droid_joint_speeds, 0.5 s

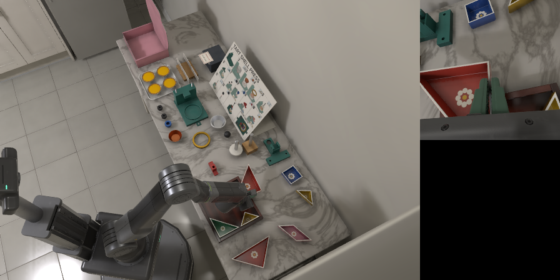R joints -28 46 91 84 9 101, 563 300 91, 51 45 -73, 49 -85 -18, 4. Torso joints 480. Base. Camera 471 -193 1549, -9 45 -89, 99 14 -2

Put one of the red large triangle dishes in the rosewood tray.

[-0.39, -0.13, 0.32, 0.01, -0.81, 0.75, 1.00, 0.000, 0.000, 0.000, 0.000]
